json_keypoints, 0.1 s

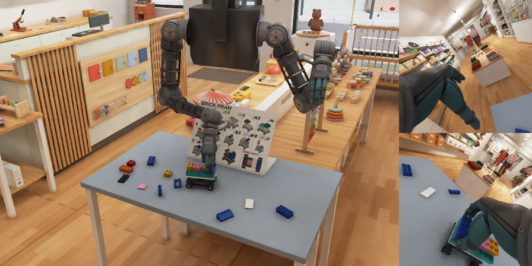R 386 37 99, 0 4 -100, 100 9 0, 57, tips 15 11 124, 23 84 125, 7 84 125, -10 43 56. L 450 437 466, 34 -1 -94, -94 0 -34, 96, tips 15 12 123, 21 -106 124, 4 -106 125, -13 -107 122. Base. Camera 1817 449 959, -86 -28 -42, -30 95 -2
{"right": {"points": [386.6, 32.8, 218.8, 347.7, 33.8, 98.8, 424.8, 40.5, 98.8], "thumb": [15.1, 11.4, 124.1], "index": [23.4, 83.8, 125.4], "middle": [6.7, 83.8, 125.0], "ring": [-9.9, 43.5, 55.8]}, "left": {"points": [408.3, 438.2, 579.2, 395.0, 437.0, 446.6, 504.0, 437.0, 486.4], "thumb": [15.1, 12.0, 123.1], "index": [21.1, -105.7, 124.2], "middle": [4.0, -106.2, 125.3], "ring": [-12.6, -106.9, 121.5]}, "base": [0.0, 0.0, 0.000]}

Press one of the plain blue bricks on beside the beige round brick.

{"right": {"points": [383.5, 30.7, 203.8, 350.8, 31.2, 84.1, 413.4, 36.6, 83.5], "thumb": [17.4, 47.1, 115.5], "index": [22.6, 66.1, 123.5], "middle": [6.3, 66.4, 121.4], "ring": [-9.9, 43.6, 55.8]}, "left": {"points": [407.8, 438.1, 579.3, 394.4, 437.0, 446.7, 503.4, 437.0, 486.4]}}
